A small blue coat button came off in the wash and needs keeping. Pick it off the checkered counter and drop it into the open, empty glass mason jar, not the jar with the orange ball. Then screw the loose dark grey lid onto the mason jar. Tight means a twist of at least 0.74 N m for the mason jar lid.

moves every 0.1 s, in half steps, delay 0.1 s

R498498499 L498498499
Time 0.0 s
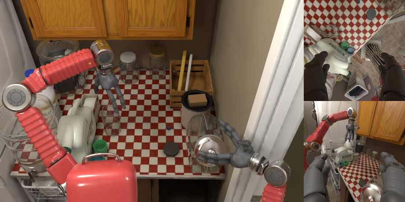C545 R553725419421507561560485579126t518426647i518574647m482574647r482426647e583784335 L455731479500600500565500424126t518574647i518426647m482426647r482574647e384690442

hold
hold
hold
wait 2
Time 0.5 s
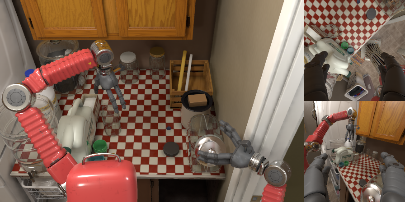C545 R553725419421507561560485579126t518426647i518574647m482574647r482426647e583785335 L455731479500600500565500424126t518574647i518426647m482426647r482574647e384691442

hold
hold
hold
L500498500
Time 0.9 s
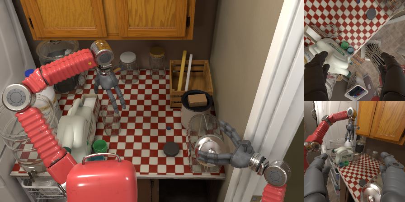C545 R553725419421507561560485579126t518426647i518574647m482574647r482426647e583785335 L455731479500600500565500424126t518574647i518426647m482426647r482574647e384691442

L505504504501500498500t500496500i500504500m500504500r500496500
L510512507504498498500t500493500i500507500m500507500r500493500
L519526514506498495500t500490500i500510500m500510500r500490500
L529538521509498491500t500489500i500511500m500511500r500489500
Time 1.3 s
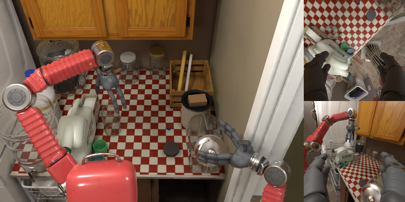C545 R553725419421507561560485579126t518426647i518574647m482574647r482426647e583785335 L456732480501600501565500424124t518570647i518430647m482430647r482570647e385691443

L539550528510496490500t500491500i500511500m500511500r500489500
L545556533513496489500t500493500i500511500m500511500r500489500
L550564537514496488500t500495500i500511500m500511500r500489500
L550564537515496486500t500495500i500511500m500511500r500489500
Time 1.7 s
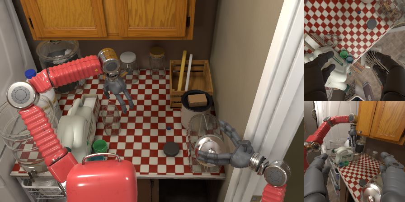C545 R553725419421507561560485579126t518426647i518574647m482574647r482426647e583785335 L463741486506600507567501426101t518559647i518441647m482441647r482559647e387693447

L550564537515496486500t500494500i500511498m500511498r500489498
L550564537515496486500t500493500i500511493m500511493r500489493
L550564537515496486500t500492500i500511489m500511489r500489489
L552566538513496485500t500491498i500511486m500511486r500489486
